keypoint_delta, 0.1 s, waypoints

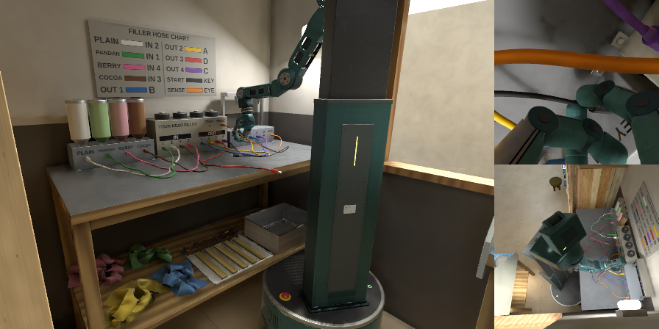R -36 253 1470, -27 91 32, -57 -42 70, 15, tips 0 29 106, 8 4 149, -8 4 149. Base. Camera 298, 0 25 97, 100 -1 0

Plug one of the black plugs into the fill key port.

R500500514493503486487497498t500500501i481488485m520488485 B500500500
